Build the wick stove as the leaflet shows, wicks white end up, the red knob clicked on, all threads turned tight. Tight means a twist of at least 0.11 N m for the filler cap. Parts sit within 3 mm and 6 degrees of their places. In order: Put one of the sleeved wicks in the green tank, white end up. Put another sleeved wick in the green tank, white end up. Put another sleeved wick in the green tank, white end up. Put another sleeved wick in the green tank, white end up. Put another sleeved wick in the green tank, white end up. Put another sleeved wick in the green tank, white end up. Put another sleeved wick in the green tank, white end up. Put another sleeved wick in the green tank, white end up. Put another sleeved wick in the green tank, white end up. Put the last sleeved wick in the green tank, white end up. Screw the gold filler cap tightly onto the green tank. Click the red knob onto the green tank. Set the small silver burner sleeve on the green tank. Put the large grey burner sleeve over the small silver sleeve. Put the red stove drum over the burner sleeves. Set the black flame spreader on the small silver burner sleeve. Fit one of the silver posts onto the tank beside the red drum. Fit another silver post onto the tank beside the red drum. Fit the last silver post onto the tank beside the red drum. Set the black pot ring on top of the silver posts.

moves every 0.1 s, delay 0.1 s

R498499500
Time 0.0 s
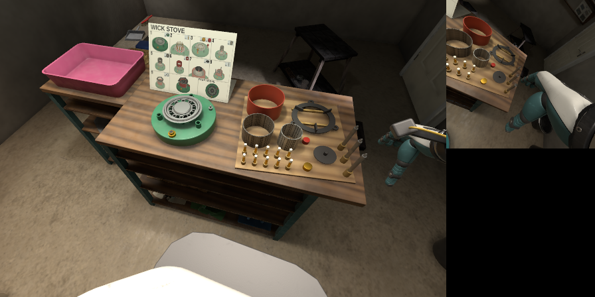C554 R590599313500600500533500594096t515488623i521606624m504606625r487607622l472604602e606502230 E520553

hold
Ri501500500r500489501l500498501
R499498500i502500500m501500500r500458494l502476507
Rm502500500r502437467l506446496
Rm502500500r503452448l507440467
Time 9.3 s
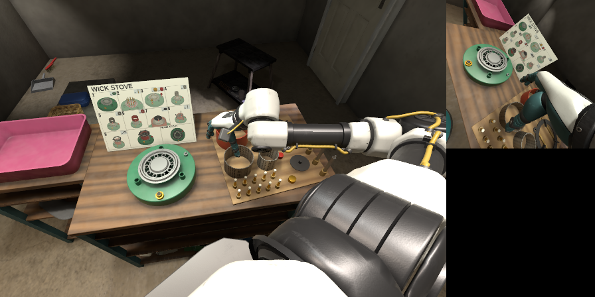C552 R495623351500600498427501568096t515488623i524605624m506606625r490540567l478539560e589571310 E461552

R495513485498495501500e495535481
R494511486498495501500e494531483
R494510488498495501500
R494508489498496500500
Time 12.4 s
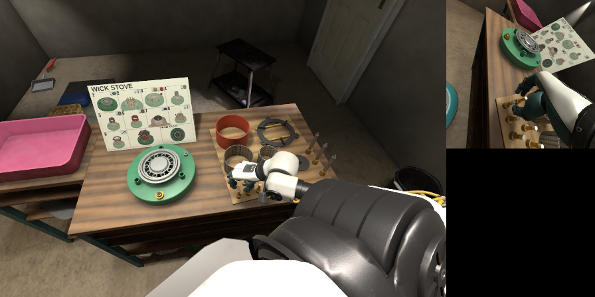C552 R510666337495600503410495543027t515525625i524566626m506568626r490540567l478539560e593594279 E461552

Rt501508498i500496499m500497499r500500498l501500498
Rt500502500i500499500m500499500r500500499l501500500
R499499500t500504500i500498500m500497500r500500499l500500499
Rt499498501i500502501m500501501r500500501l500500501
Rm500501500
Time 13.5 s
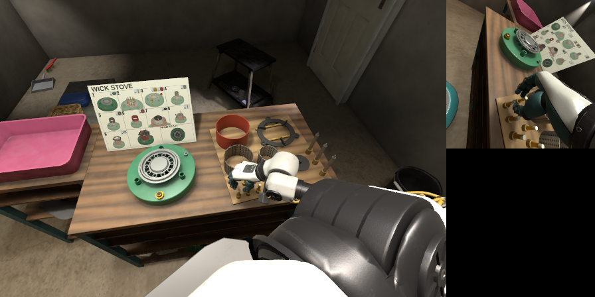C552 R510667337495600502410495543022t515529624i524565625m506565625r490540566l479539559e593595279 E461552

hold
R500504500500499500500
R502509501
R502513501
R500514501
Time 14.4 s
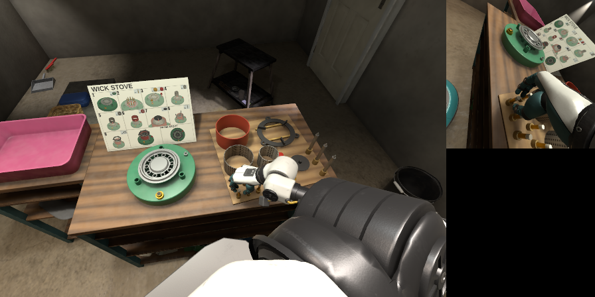C552 R511674337495600502410495543022t515529624i524565625m506565625r490540566l479539559e589602274 E461552

hold
Rt500505500i500496500m500496500
hold
Rt500505500i500495500m500496500
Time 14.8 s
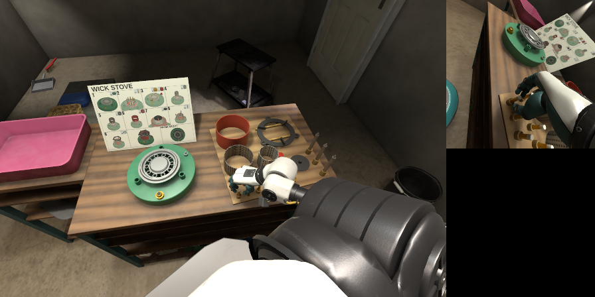C552 R511674337495600502410495543020t515530624i524564625m506564625r490540566l479539559e589602274 E461552

Rt500504500i500495500m500496500
Rt500504500i500495500m500496500
Rt500504500i500495500m500495500
Rt500504500i500495500m500495500
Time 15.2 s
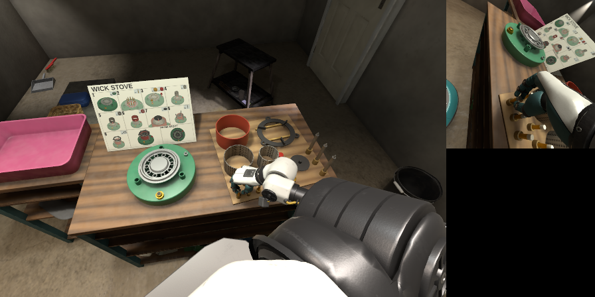C552 R511674337495600502410495543006t515536624i524557625m506558625r490540566l479539559e589602274 E461552

Rt500504500i500495500m500495500
Rt500503499i499499499m500499499
Rt501507497i499498498m500498498r500500498l500500499
R499499500t501511495i499496497m500496497r500500497l500500497
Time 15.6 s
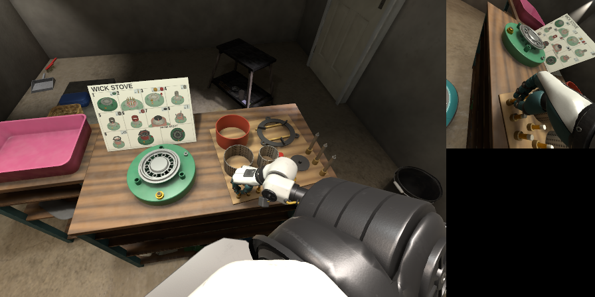C552 R511674337495600502410495543002t515538625i524554625m506555625r490540566l479539559e589602274 E461552

Rt501511496i499495498r500500497l501500497
Rr500500497
Rr500500497l501501498
Rt500509497r500500497l500500498
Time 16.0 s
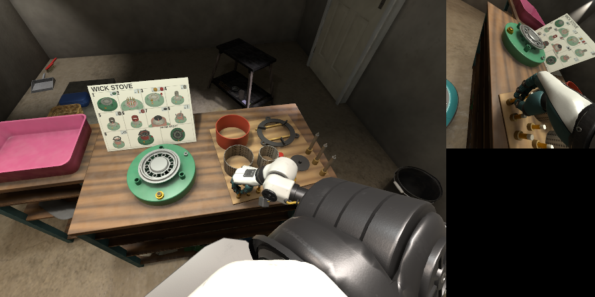C552 R511674337495600502410495543000t515540623i524554625m506555625r490540562l479539556e589602274 E461552

Rr500500497l500500498
Rr500500497l500500498
hold
Rr500501498l500501498
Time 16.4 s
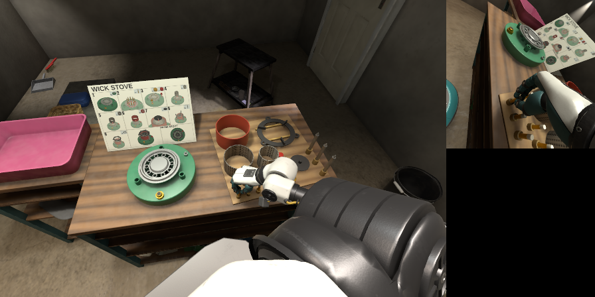C552 R511674337495600502410495543000t515540623i524554625m506555625r491540559l479540553e589602274 E461552

hold
hold
Rm500495497r499501499l500501499
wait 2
R499489500t501508497m499495498r500502499
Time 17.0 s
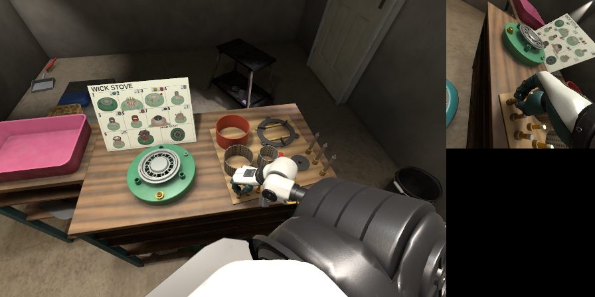C552 R511674337495600502410495543000t515540623i524554625m507556624r490541557l478541551e589602274 E461552

R497480501
R489476505500501500500
R479479512
R465482522501502500500
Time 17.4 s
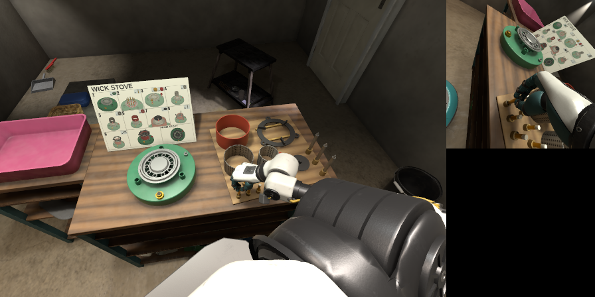C552 R510669338495600502410495543000t515540623i524554625m506555624r490543556l478542551e591597278 E461552

R453484529
R445484533501501501500
R443482533
R444481531501499500500
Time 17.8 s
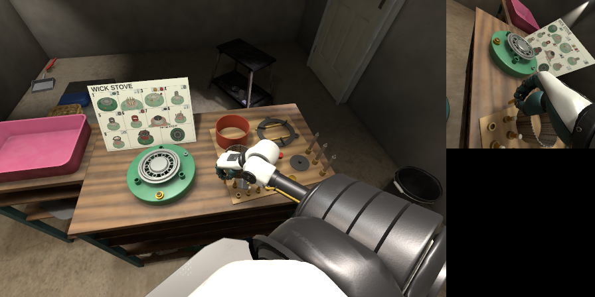C552 R494663348495600503411494545000t515540623i524554625m506555624r490543556l478542551e572615278 E461552

R443480530
R443481529500499500500
R443480528500499500500
R442481526
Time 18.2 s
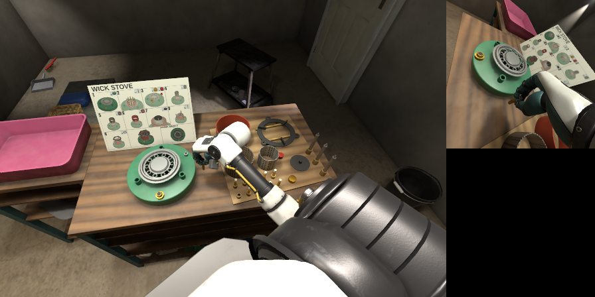C552 R473656360494600504410493544000t515540623i524554625m506555624r490543556l478542551e541627285 E461552

R441483524499500499500
R439487521
R438490518
R438495513
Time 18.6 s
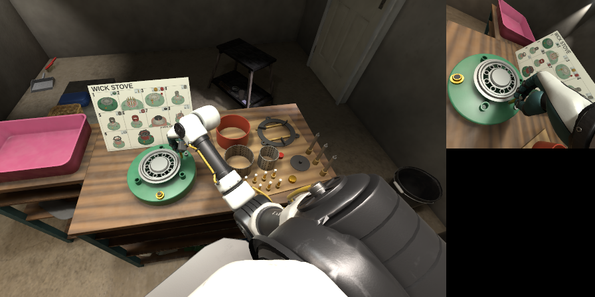C552 R448650370495600502410495543000t515540623i524554625m506555624r490543556l478542551e507622294 E461552

R442501508501500499500
R455507503
R469510500501500500500
R485508499
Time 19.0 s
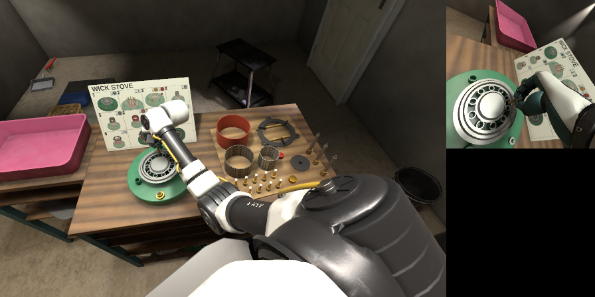C552 R428651373497600501410496543000t515540623i524554625m506555624r490543556l478542551e492614297 E461552

hold
hold
hold
hold
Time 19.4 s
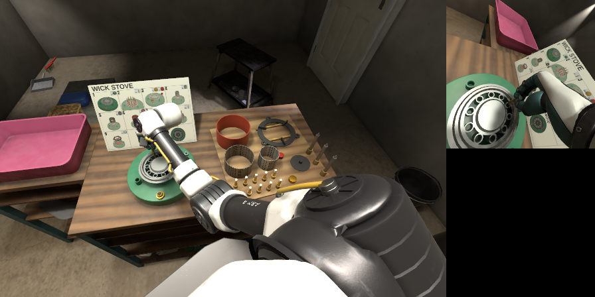C552 R425653374496600502410495543000t515540623i524554625m506555624r490543556l478542551e490614297 E461552

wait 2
R500498498
R501498498
hold
R501498498
hold
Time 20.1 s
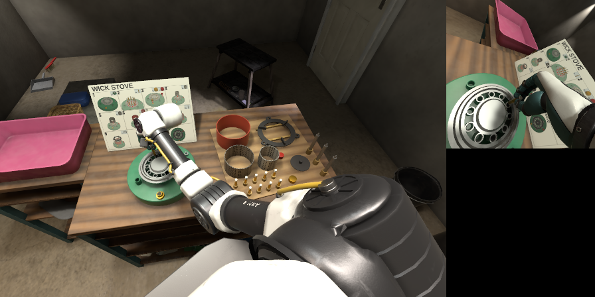C552 R426653373496600502410495543000t515540623i524554625m506555624r490543556l478542551e491614296 E461552

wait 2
R501499498501500501500
R503500497503500501500
R505501497504500501500
R503502498
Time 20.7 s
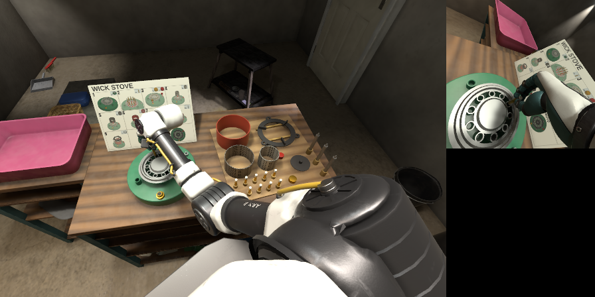C552 R426653373495600503410494543000t515540623i524554625m506555624r490543556l478542551e492615295 E461552

R501504499
R500504499
R499504499
R500504499
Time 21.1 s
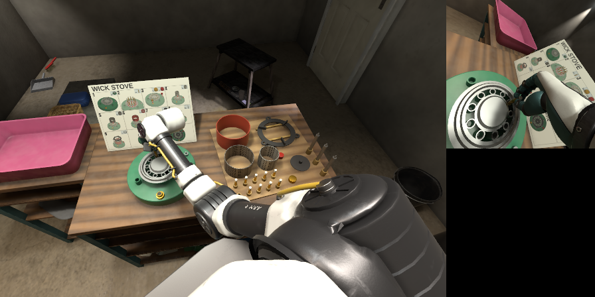C552 R427655373495600506410493543000t515540623i524554625m506555624r490543556l478542551e492616294 E461552

R500504498
R500504498
R500504498
R500504499
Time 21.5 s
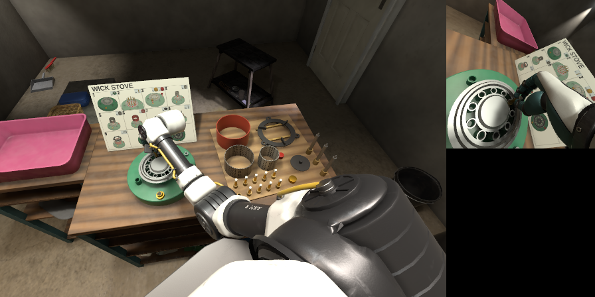C552 R427658373495600506410493543000t515540623i524554625m506555624r490543556l478542551e493617294 E461552

R500504499
R500505499
R500505498
R500504498
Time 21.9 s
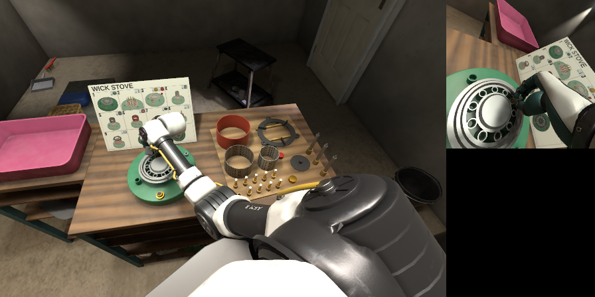C552 R427660373495600506410493543000t515540623i524554625m506555624r490543556l478542551e493617294 E461552

R500504499
R500504499
R500504499
R500504498
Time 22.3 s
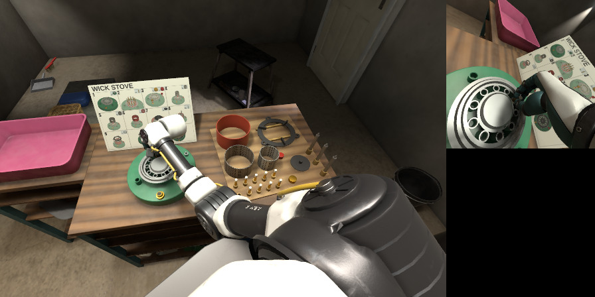C552 R427662373495600506410493543000t515540623i524554625m506555624r490543556l478542551e493617294 E461552

R500504498
hold
hold
hold
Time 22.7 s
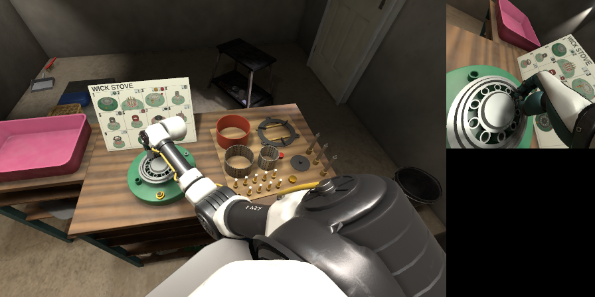C552 R427664373494600506410492543000t515540623i524554625m506555625r490543556l478542551e493617294 E461552

Ri499496499m500497499
Rt500501500i499501500m500501500r500500503l500500502
Rt500494501i500506500m501506500r500498508l500499503
Rt500491501i501508500m501507500r500498506l501498507
Rt500491501i500508500m501506501
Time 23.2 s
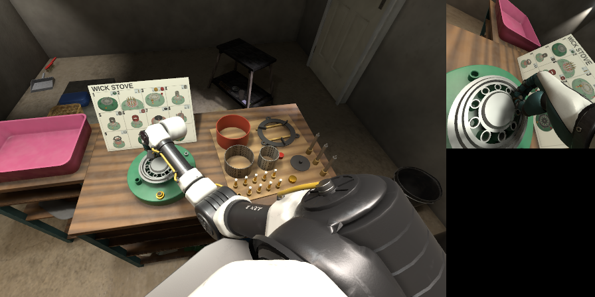C552 R427664373495600506410493543005t515538623i524558625m506559625r490541561l478541554e493617294 E461552

Rt500491501i500504500r500500502
Rt500491501r500500502l500500502
Rt500491502r500500502
R500495498t501491502r500500502
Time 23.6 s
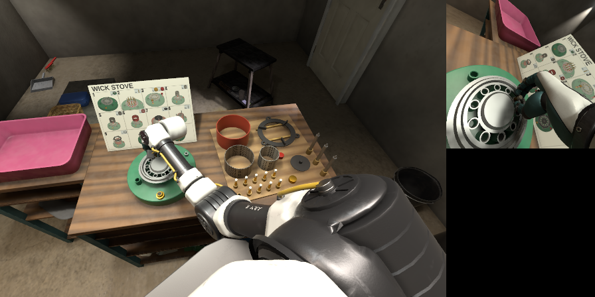C552 R427664373494600506410492543015t514534623i524563625m507563625r490541564l479539559e493617294 E461552

R500487498
R505479497499501500500t502490502i500502501m500502500r500499501
R514476497499504500500t501497500i500502500
R530481494499507500500t500502500
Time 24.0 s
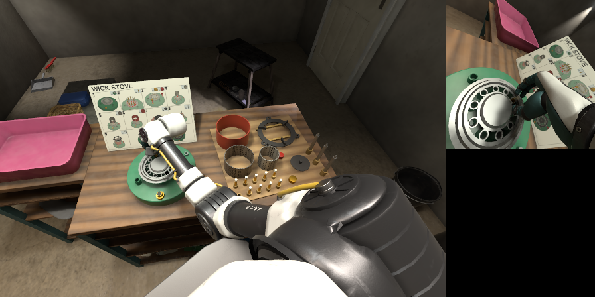C552 R429658373495600505411493544026t515524625i524565625m507565626r490540566l479540559e494618293 E461552

R547488490498511500500t500504499
R560495485498514501500
R565500483498514502500
R565503480499513502500
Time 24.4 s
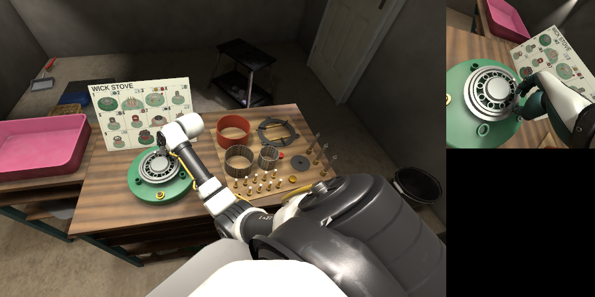C552 R446655369494600504418493557023t516528624i524565625m507565626r490540566l479540559e505624288 E461552

R565505479500512502500
R563506477500511501500
R563507477500511501500
R563508476500510500500
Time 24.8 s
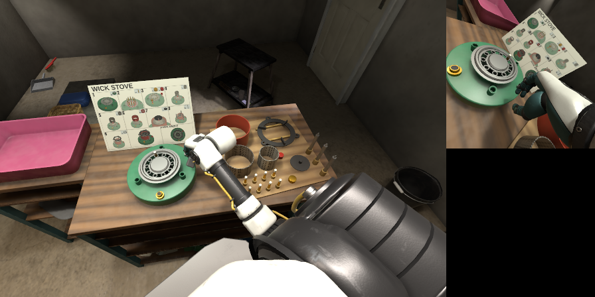C552 R471657361492600505428491569022t516528624i524565625m507565626r490540566l479540559e529630278 E461552

R563508475500510500500
R562508475500509499500
R562507474500509499500
R559507474499507498500
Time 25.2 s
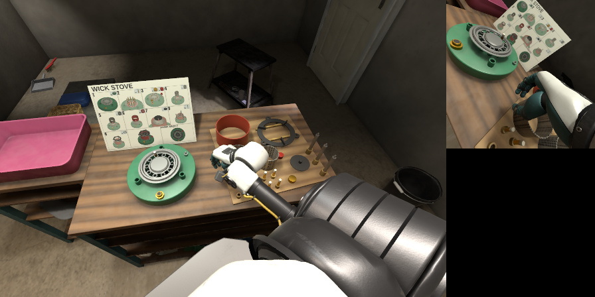C552 R498661351493600506439491579022t516528624i524565625m507565626r490540566l479540559e569620269 E461552

R556507473499506498500
R547508475498504497500
R537511478
R524514485
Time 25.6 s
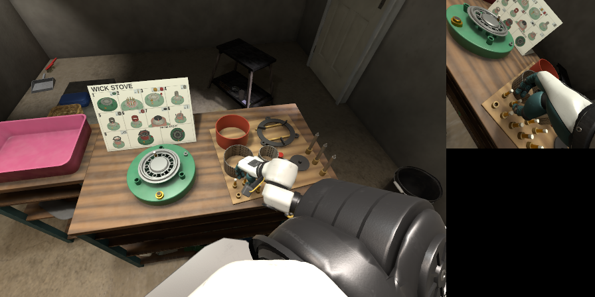C552 R516664342496600505443493582022t516528624i524565625m507565626r490540566l479540559e589602269 E461552

R512517493499500499500
R503519498
R498519500
R498516500
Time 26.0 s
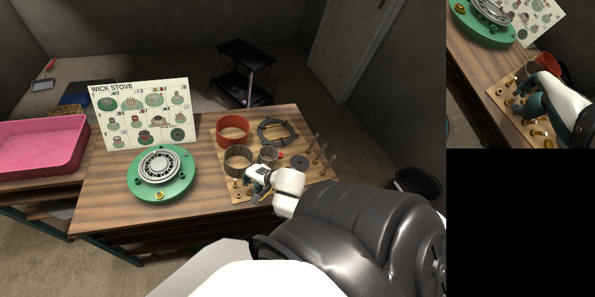C552 R521671339497600504443495582022t516528624i524565625m507565626r490540566l479540559e593598267 E461552

R499508500
R499502500
hold
hold
hold
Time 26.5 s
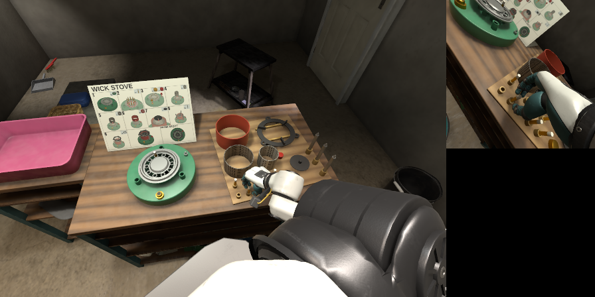C552 R521674339497600504443495582022t516528624i524565625m507565626r490540566l479540559e589602263 E461552

hold
hold
R497499502
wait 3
R498499501t499504500i500496500m500495500
R497499501m500494500
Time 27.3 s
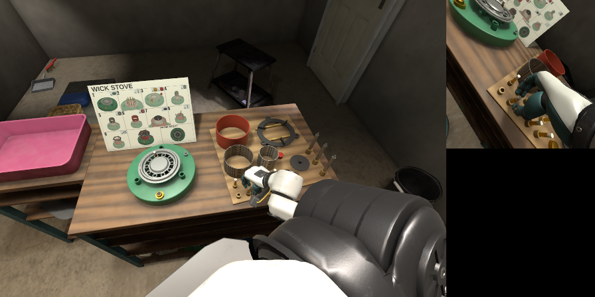C552 R520674340497600504443495582022t516528624i524565625m507565626r490540566l479540559e589603263 E461552

Rt500504500i500496500m500494499
Rt500504500i500496500m500494499
Rt500504500i500496500m500495500
Rt500504500i500496500m500496500
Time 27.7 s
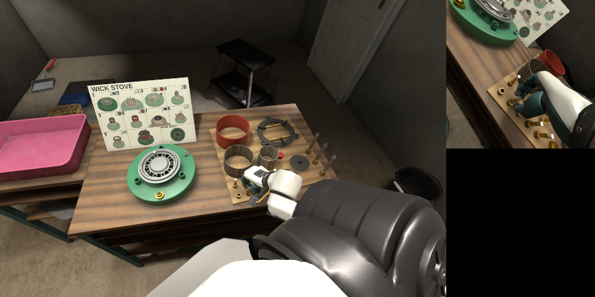C552 R520674340497600504443495582011t515533624i524560625m507558625r490540566l479540559e588604263 E461552

Rt500504500i500496500m500495500
Rt500504500i500496500
Rt500499500
Rt500504498i499499499m499499499r500500499
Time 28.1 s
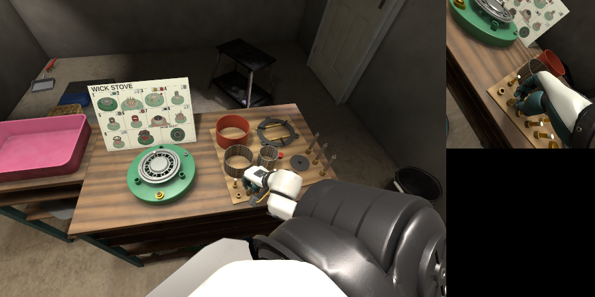C552 R520674340497600504443495582003t515536625i524556626m507552625r490540566l479540559e588604263 E461552

Rt501510496i498497498m499498498r500500497l500500498
Rt501513496i498496498m499497498
Ri499494498r500500497l501500497
Rt501505499i499495498m500499500r500500497
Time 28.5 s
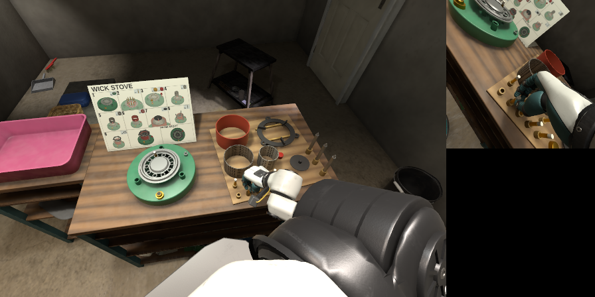C552 R520674340497600504443495582000t515539623i524557625m506551624r490540564l478540558e588604263 E461552

Ri499494498r500500497l501501498
Rr500500497l500500498
Ri498494498r500500497l500500498
R499494501
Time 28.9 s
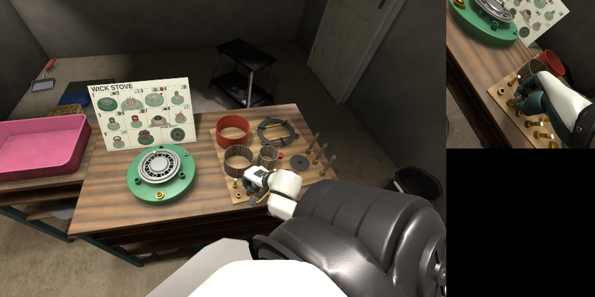C552 R520674340497600504443495582000t514539624i524556625m506550624r490540560l479540555e588604263 E461552

R499485501t502506498r500501498l500501498
R493477500
R483473500499499501500
R469473503499498502500i499493498r499501499l500501499
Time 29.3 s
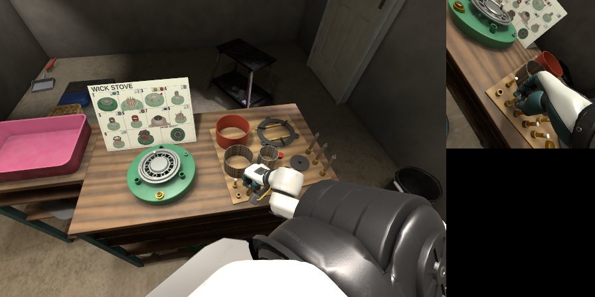C552 R520670340497600504443495582000t514539624i523557625m506550624r490540558l479541553e591600266 E461552

R455475507499496502500
R444477511499493503500
R437479515499489503500r500502499
R438482519499487503500t502507498i498493497l500500499
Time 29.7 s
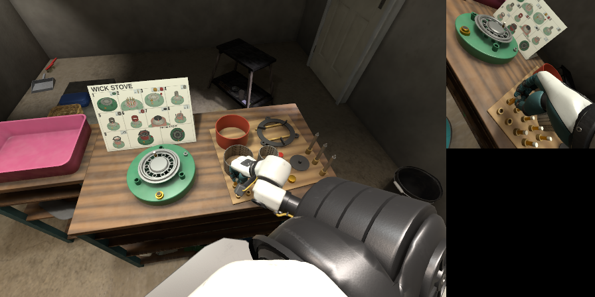C552 R505660342494600503439494579000t514539624i524556626m506550624r490541557l478542552e580612266 E461552

R438485522500486502500t502508498i498492497
R439486524500485502500t502509497m500499500
R439487525501485502500i498491497
R440487525501485502500
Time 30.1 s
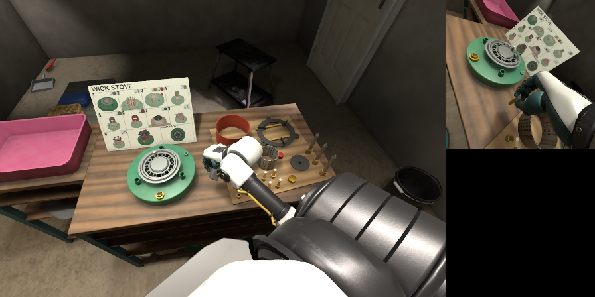C552 R482655350490600501426492567000t514540624i524556625m506550624r490543556l478542551e551627273 E461552

R438488524502485501500
R439488522502485500500
R439488521502485500500
R438489519502485500500
